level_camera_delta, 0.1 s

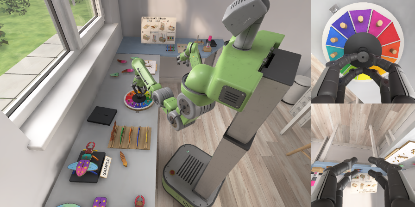R 236 693 1244, -15 76 63, -97 0 -22, 25, tips 18 -21 146, 18 20 146, -18 20 146, -18 -20 147. L -103 785 913, 0 100 0, -80 0 60, 19, tips 19 17 146, 18 -18 146, -18 -5 142, -18 5 142. Base. Camera 840, 1 70 72, 100 -2 0

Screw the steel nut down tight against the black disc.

R500499499500500500501t500500500i500501500m500500500r500500500 L504500492500557500485t499471485i501540477m500526483r500473482 B500500500
